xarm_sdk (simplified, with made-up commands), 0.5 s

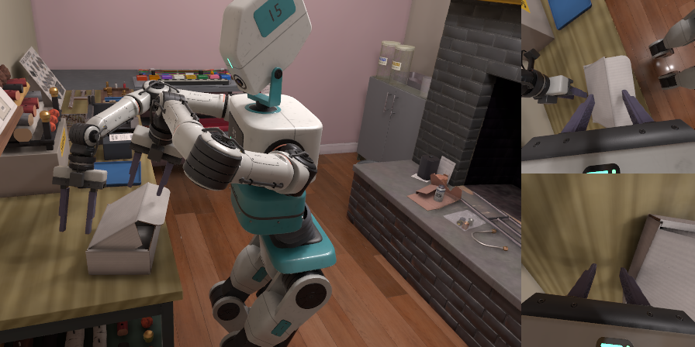R 588 33 887, 15 32 -94, -98 16 -10, 56. L 396 61 1021, 26 -25 -93, -94 16 -31, 66. Base. Camera 378 1107 1559, -25 -87 -43, -97 24 7
right.set_servo_cartesian([588.3, 32.5, 886.9, -173.8, 19.7, -97.4])
right.set_gripper_position(370)
left.set_servo_cartesian([395.8, 60.7, 1021.0, -161.6, -11.3, -103.3])
left.set_gripper_position(439)
base.move(0.0, 0.0, 0.0)

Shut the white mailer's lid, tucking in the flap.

right.set_servo_cartesian([568.6, 36.0, 886.6, -173.8, 19.7, -96.7])
left.set_servo_cartesian([399.2, 57.7, 966.9, -161.5, -11.3, -102.7])
base.move(0.0, -0.1, 0.0)
